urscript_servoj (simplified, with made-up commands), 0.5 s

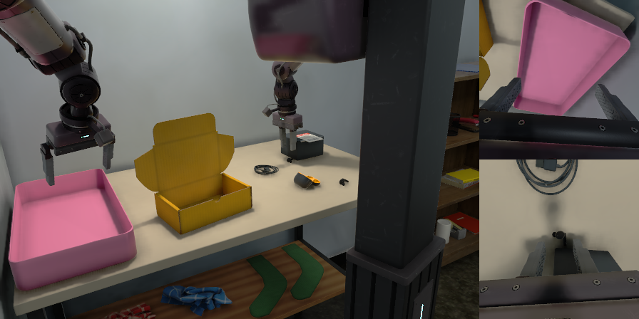R joints 67 46 -107 55 -53 3 -160, 505 -427 68, 0 -4 -100, 99 -11 0, 40. L joints -3 84 -23 121 -45 -28 109, 426 350 221, 42 0 -91, 0 100 0, 110. Torso joints 932. Base. Camera -373 616 500, 70 -63 -33, -68 -73 -5
right: servoj([1.1677, 0.8055, -1.8748, 0.9598, -0.9300, 0.0465, -2.7994])
right: rq_move(162)
left: servoj([-0.0513, 1.4646, -0.4037, 2.1064, -0.7894, -0.4960, 1.8958])
left: rq_move(0)
set_torso([0.932])
set_base([0.000, 0.000, 0.0000])

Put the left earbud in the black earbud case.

right: servoj([1.1398, 0.7736, -1.8793, 0.9054, -0.9054, 0.0657, -2.8116])
left: servoj([-0.0509, 1.4637, -0.4036, 2.1058, -0.7903, -0.4958, 1.8952])
set_base([0.000, 0.000, -0.0001])
